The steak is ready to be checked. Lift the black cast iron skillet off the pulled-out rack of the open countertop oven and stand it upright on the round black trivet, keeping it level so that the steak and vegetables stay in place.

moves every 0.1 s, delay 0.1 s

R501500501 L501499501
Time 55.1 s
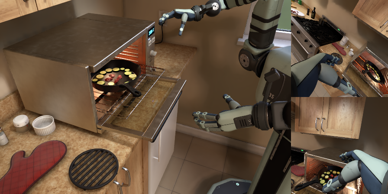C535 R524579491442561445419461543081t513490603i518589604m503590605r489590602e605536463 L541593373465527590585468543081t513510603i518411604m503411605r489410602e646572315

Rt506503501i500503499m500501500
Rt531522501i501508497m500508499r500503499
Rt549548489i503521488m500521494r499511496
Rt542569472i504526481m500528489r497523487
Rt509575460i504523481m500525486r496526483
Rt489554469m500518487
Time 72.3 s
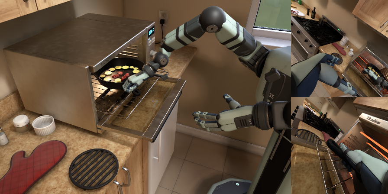C535 R483644458476593473410469471000t554582565i519545569m504544567r490546572e559563461 L541593373465526590585468543081t513510603i518411604m503411605r489410602e646572315

R499504501504500501500m500499497r500498497e500505489
R498503501507500503500i500499497m500499497
R497502502511500505500i500499497m500499497r500498497
R497501503514499507500i500499497
R497501503517498509500i500499497m500500496r500499497
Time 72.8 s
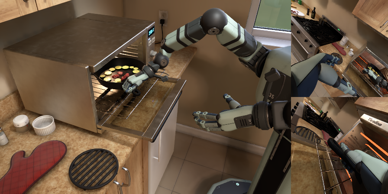C535 R481644459471594482412466468000t553584563i519543567m504541567r490544569e560564455 L542593373465527590585468543081t513510603i518411604m503411605r489410602e646572315

R497499503518497509500i500499497m500500495r500499497
R498497503519497509500r500499496e510500481
R498494504520497509500e511496485
R499489504519497508500i500499496r500499493e512492490
R500483504517498507500m500501492e514489493
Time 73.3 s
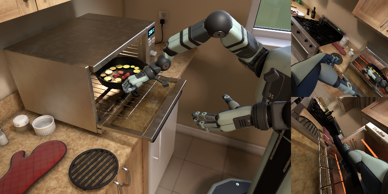C535 R480644460459591500418463456000t545589559i519542568m504539571r490541574e563562451 L541593373465527590585468543081t513510603i518411604m503411605r489410602e647572315

R501479503514499506500e515487496
R502475502512499506500r500500488e515486497
R503473501e515488494
R506468499513499505500r500500486e514492489
R506471498515500504500e514495486
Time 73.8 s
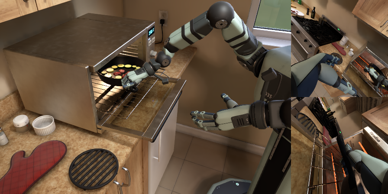C535 R479638462456590503420462453000t539592557i519542569m504539573r491539578e566557456 L540593374465527590585468543081t513510603i518411604m503411605r489410602e647572315

R504476497513500503500e509499488
R504483498e504503490
R503487498511500502500r499500486e502503490
R504489499e500506489
R505491499513500503500e500508485
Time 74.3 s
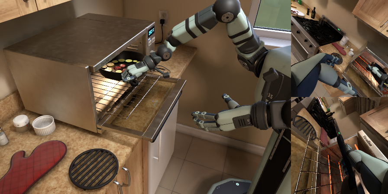C535 R479631461457590504420463453000t539592557i519542569m504538573r491538578e570552458 L540593373465527590585468543081t513510603i518411604m503411605r489410602e647572315

R505491499514500504500e500509484
Re499507484
R505491498514500504500e499508486
Re498507485
R505491499513500503500e498509486
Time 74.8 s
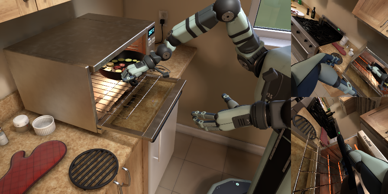C535 R479631461456589506420464452000t538592557i519542570m504538573r490538578e570552459 L541593374465527590585468543081t513510603i518411604m503411605r489410602e647572315

R505491500513500503500e498510484
Re498509484
Re498508485
Re498508485
Re498508485
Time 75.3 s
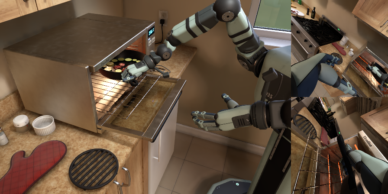C535 R479631461456590506420464452000t538592557i519542570m504538573r490538578e570552458 L541593374465527590585468543081t513510603i518411604m503411605r489410602e647572315

Re498509485
R507492498513499503500e499510486
R511493497513498503500e501509486
R518493494513496503500e503506487
R524494491513493502500e504504487
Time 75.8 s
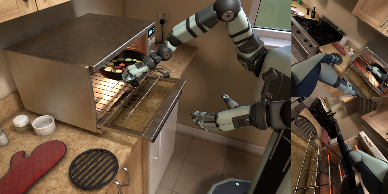C535 R481631461456590505421464450000t538592557i519542570m504538573r490538578e571551459 L540593374465527590585468543081t513510603i518411604m503411605r489410602e647572315

R531495487513491502500e505503487
R536496484513489502500e507502487
R538495480513488502500e509502486
R539495478514487501500e511503484
R538494475514487502500e513504482
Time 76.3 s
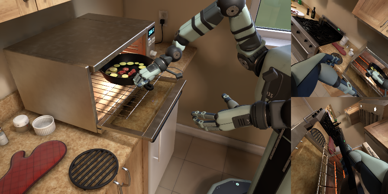C535 R494633454457590499430466437000t538592557i519542570m504538573r490538578e574548459 L541593374465527590585468543081t513510603i518411604m503411605r489410602e647572315

R538494474514487502500e515505480 Le498504502
R536492473513487503500e516506479
R536492472513488504500e516506479
R534490471512488505500e516505483 Le498502503
R532491471511487506500e516504490
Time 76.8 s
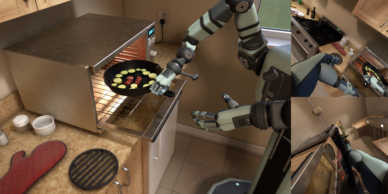C535 R513634439463592491447471420000t539592557i519542570m504539573r490539578e582543457 L541593373465527590585468543081t513510603i518411604m503411605r489410602e646572314

R530490471511487506500e515506490 Le499502504
R528489472510488507500e515508485
R526490472510488507500e513509484 Le499502504
R524490471509487508500e510508491
R521489472509487508500e509509490 Le499503504
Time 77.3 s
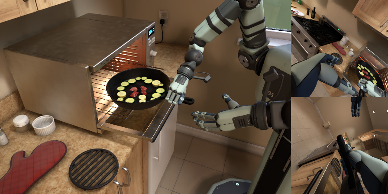C535 R525633423468593484466473410000t539592557i519542570m504539573r490539579e586541458 L541593373465527590585468543081t513510603i518411604m503411605r489410602e646572314

R518489472508488509500e507511486
R515490472508488509500e503511490 Le498503504
R513490470507488510500e499512491
R508491469506488510500e497515484
R503491468506488510500e496518477
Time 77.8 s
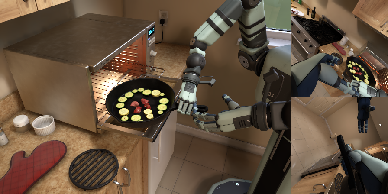C535 R532632408475594478488474404000t539592557i519542570m504539574r490539579e584542458 L541593373465527590585468543081t513510603i518411604m503411605r489410602e647572314

R498493467506489511500e492520479
R493493465505491511500e486520486
R487494465503493512500e483522484
R482495466503495512500e484523477
R479496468e486523473
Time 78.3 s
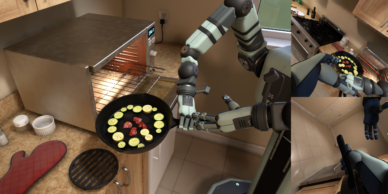C535 R529634391481595476503476403000t539592557i519542570m504539574r490540579e576549455 L541593373465526590585468543081t513510603i518411604m503411605r489410602e647573314

R476497469e486524474
R474499471501502514500e487525475
R473500473501504514500e488526476
R471500476501506514500e489526476 Le497496500
R469501478501507514500e489527477
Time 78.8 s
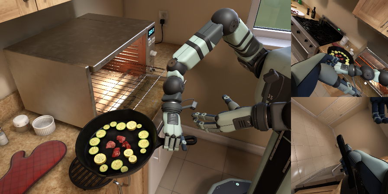C535 R516639375482596477504477403000t539592557i519543570m504539574r490540579e566562448 L541593373465526590585468543081t513510603i518411604m503411605r489410602e647573315

R468503480501508514500e489529479
R468505483502508514500e490530480 Le496497498
R467507486502509514500e492526481
R467508490502509515500e493528483
R471508494502508515500
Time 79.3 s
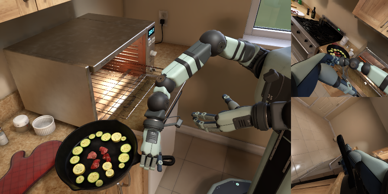C535 R496649365477596481489478403000t539592557i519543570m504539574r490540579e556583442 L541593373465526590585468543081t513510603i518411604m503411605r489410602e647572315

R476506498502507514500
R481502500502505513500
R486500501503504513500
R491497501
R495494501504501513500
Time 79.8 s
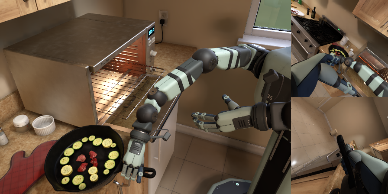C535 R485657364474595483480477405000t539592557i519542570m504539574r490540579e552595441 L541593373465526590585468543081t513510603i518411604m503411605r489410602e647573315

R498491501502500515500e502506494 Le494500501
R500489501501500517500e503503494 Le494500500
R502489501501500517500e504502492 Le494500500
Re505503491 Le494500500
R502487502503501514500e504505491 Le494500500
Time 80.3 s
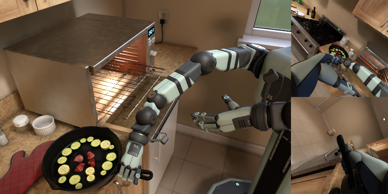C535 R483658364469593479481472406000t539592557i519542570m504539574r490540579e552595442 L541593373465527590585468543081t513510603i518411604m503411605r489410602e647573315

R502487501e504505491 Le494500500
Re504506491 Le495500501
R503488501504501513500
hold
R502489502504500513500
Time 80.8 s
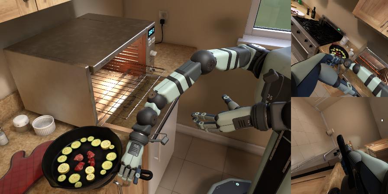C535 R484658364468592478480471406000t538592557i519542570m504539574r490540579e552594442 L540593373465526590585468543081t513510603i518411604m503411605r489410602e647573315

R498495508
R494503513506499512500
R493512515
R495516512506500511500
R498512506
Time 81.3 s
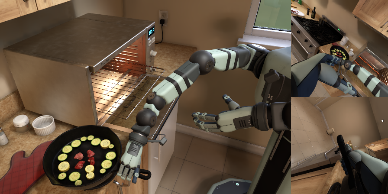C535 R481664369467592479481472406000t538592557i519542570m504539574r490539579e550599444 L541593373465526590585468543081t513510603i518411604m503411605r489410602e647573315

R501504502
R502498500
R502497500
R502497500505500509500
R501496500505500508500
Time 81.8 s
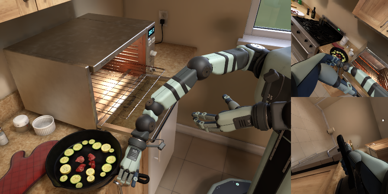C535 R481670369465591479481471406000t538592557i519542570m504539574r490539579e550603444 L541593373465526590585468543081t513510603i518411604m503411605r489410602e647573315

hold
R501495501
hold
hold
R502500500498499494500t511492507i500499496m500501490r500499487
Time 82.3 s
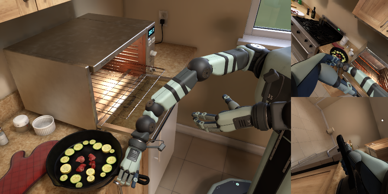C535 R481670369465591478481470406000t538592556i519542570m504539573r490539578e550603444 L541593373465526590585468543081t513510603i518411604m503411605r489410602e647573315

R503501499497499490500t511493507i500501497m500502494r500500490
R503502502499500493500i500506506m500509505r499509501
R505500499499499495500t509494506i501519516m500522518r499517511
R506500497499499494500t508494505i501526518m500528521r499523514
R506501498499499493500t507495505m500523515r499521511
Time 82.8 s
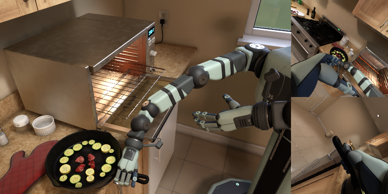C535 R481670368480593470476466409000t545588561i519548576m504547578r490546578e549615446 L541593373465527590585468543081t513510603i518411604m503411605r489410602e647573315

R505502501499500494500t507494505i500511504
R503502503t506493505i500502501m500506501
R502501503500500499500t505494504
R503501502t505494503
R503499501t506495502r500500499
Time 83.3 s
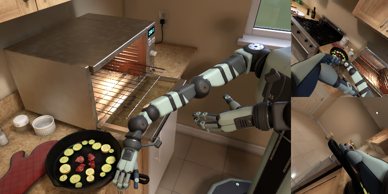C535 R482670367488594468474466409000t553580568i519568588m504571593r489566589e552624444 L541593373465526590585468543081t513510603i518411604m503411605r489410602e647573315

R502498501
R502497501t505497501
R503497501
R503494500t501499500e499494500
R502491500e497490502
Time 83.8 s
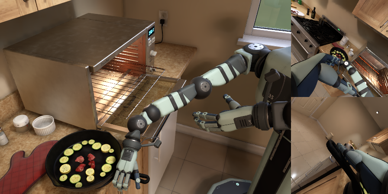C535 R482669367488594469474467409000t559576569i519568588m504571593r489566588e552623443 L541593373465526590585468543081t513510603i518411604m503411605r489410602e647573315

R501483501t497502499e492479507
R501476503t496504498e489470512
R503469504500500501500t496504498e490465513
R505467504500500502500e494466510
R510462501
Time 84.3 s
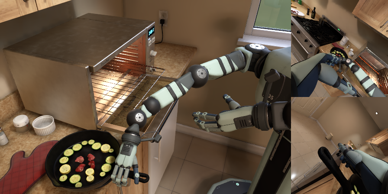C535 R481659366487594469474467409000t555580567i519568588m504571593r489566588e547607449 L541593373465526590585468543081t513510603i518411604m503411605r489410602e647573315

R517460497
R523461494
R526467492
R523475492
R518484494
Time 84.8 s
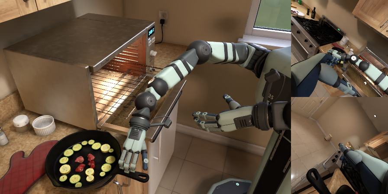C535 R491640363486594469475466409000t555580567i519568588m504571593r489566588e549586452 L541593373465526590585468543081t513510603i518411604m503411605r489410602e647573315

R510492497
hold
hold
hold
hold
